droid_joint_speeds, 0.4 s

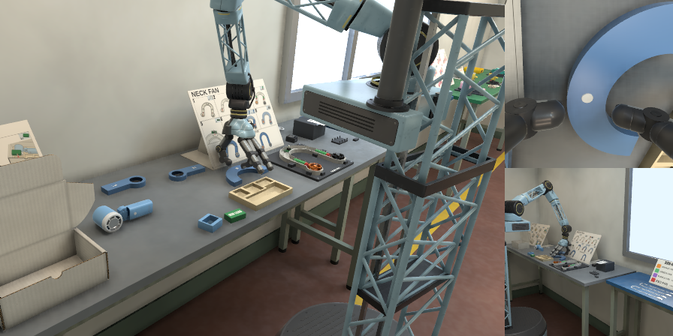R joints -41 64 -32 116 76 38 111, 544 155 28, -15 10 -98, -94 -33 11, 42, tips 0 -34 158, 30 124 157, 0 31 160, -30 124 157. Torso joints 677. Base. Camera -572 961 626, 72 -57 -40, -59 -80 7

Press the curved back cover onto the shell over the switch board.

[0.03, 0.04, 0.04, -0.02, 0.05, -0.02, -0.05, 0.72, 0.000, 0.000, 0.000, 0.000, 0.000, 0.000, 0.000, 0.000, 0.000, 0.000, 0.000, 0.000, 0.000, 0.000, 0.000, 0.000]
